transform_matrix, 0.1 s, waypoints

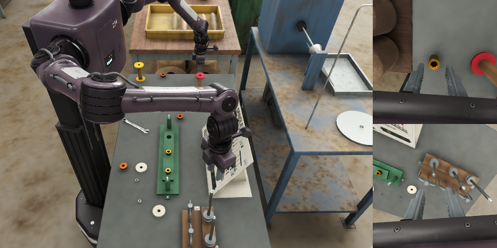R 569 -248 343, 0 -1 -100, 73 -68 0, 33. L 307 640 64, 0 0 -100, 30 -96 0, 36. Base. Camera 621 -809 1124, -18 67 -72, 96 27 2
right matrix: 0.682 0.731 -0.004 0.569 0.731 -0.682 -0.009 -0.248 -0.009 0.003 -1.000 0.343; gripper: 0.033
left matrix: 0.955 0.296 0.004 0.307 0.296 -0.955 -0.002 0.640 0.003 0.003 -1.000 0.064; gripper: 0.036
base: 0.000 0.000 0.000

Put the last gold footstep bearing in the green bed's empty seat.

right matrix: 0.680 0.734 -0.001 0.569 0.734 -0.680 0.004 -0.248 0.002 -0.003 -1.000 0.344
left matrix: 0.958 0.287 -0.002 0.305 0.287 -0.958 -0.001 0.640 -0.002 0.000 -1.000 0.044
